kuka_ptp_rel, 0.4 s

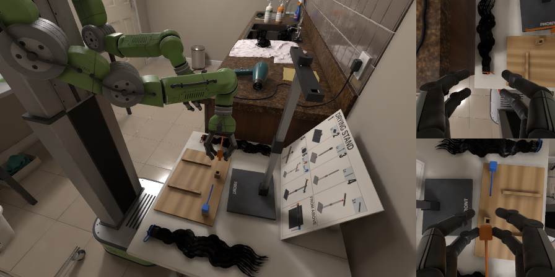R joints -39 17 24 47 117 123 -12, 476 11 144, 6 -39 -92, -99 -13 -1, 32, tips 18 -24 146, 18 24 147, -18 16 145, -18 -16 145. L joints -3 -68 58 106 147 91 -116, 328 215 220, 35 9 -93, -1 -99 -10, 52, tips 19 34 147, 18 -34 146, -18 -34 146, -18 34 146. Torso joints 825. Base. Camera 574 -478 650, -21 73 -65, 96 28 0

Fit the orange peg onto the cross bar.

R: PTP_REL {A1 -1.58, A2 -7.25, A3 17.57, A4 2.53, A5 -10.92, A6 13.14, A7 -25.10}
L: PTP_REL {A1 -0.12, A2 -0.02, A3 0.00, A4 0.02, A5 -0.07, A6 0.02, A7 0.11}
L: GRIP(51.8)
